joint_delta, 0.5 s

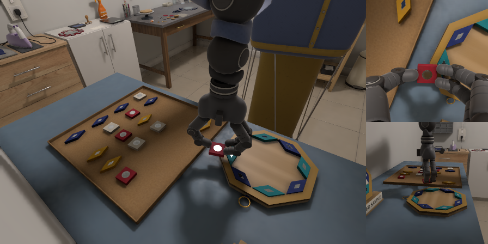R joints 104 31 -114 106 -71 7 63, 738 -129 53, 0 -1 -100, -19 98 -1, 33, tips 0 -28 159, 15 28 160, -15 27 160. Torso joints 639. Camera 1103 -26 461, -67 -38 -64, -46 89 -5

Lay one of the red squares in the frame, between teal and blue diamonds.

R495407503438513523348485t500506497i500495498m500495498
